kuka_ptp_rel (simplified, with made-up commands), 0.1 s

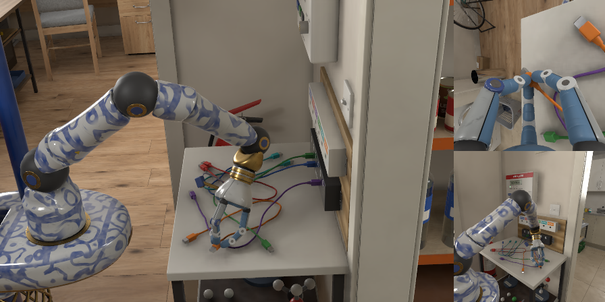R joints 19 47 35 93 132 -88 161, 467 -85 908, -39 -51 -77, 45 62 -64, 6, tips 0 -6 144, 12 5 146, -13 6 146. Torso joints 513. Base. Camera 553 -1216 1763, -4 88 -48, 100 1 -6

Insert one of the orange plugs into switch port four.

PTP_REL {A1 -0.09, A2 -0.12, A3 0.05, A4 0.13, A5 0.12, A6 -0.03, A7 0.12}
GRIP(0.0)
